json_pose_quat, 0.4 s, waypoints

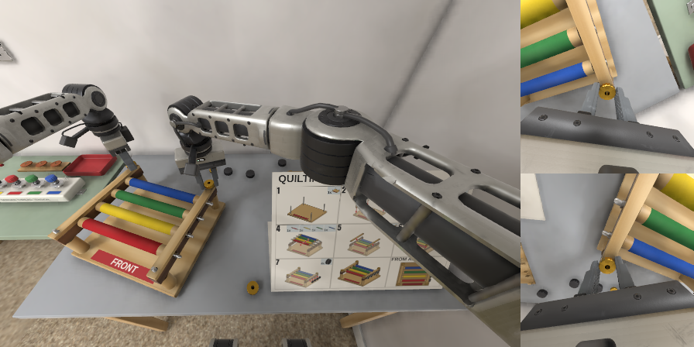R 470 146 135, 0 0 -100, -32 95 0, 28. L 556 414 133, 0 0 -100, 75 66 0, 28. Base. Head 0 45. Camera 121 0 522, 71 0 -71, 0 -100 0
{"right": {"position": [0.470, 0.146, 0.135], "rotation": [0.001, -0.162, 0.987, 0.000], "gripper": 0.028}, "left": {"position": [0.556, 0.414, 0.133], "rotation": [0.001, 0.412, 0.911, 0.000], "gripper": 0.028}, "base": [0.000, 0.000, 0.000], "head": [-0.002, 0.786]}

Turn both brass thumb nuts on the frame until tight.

{"right": {"position": [0.471, 0.145, 0.135], "rotation": [0.001, 0.288, 0.958, 0.000], "gripper": 0.000}, "left": {"rotation": [0.001, 0.769, 0.639, 0.000], "gripper": 0.000}}
